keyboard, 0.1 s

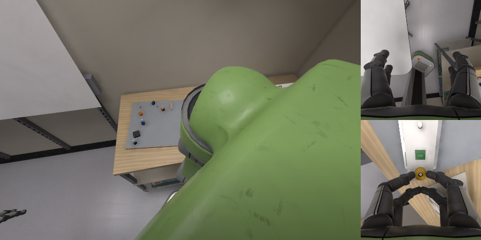R 318 659 451, 0 100 0, 26 0 97, 20, tips 18 -18 145, 18 18 145, -18 5 141, -18 -5 141. L -581 575 -70, 0 100 0, 5 0 100, 126, tips 18 74 147, 18 -74 147, -18 -74 147, -18 74 147. Base. Head -56 55. Camera 777, 0 82 57, 100 0 0

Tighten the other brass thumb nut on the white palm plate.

R> e2 x15
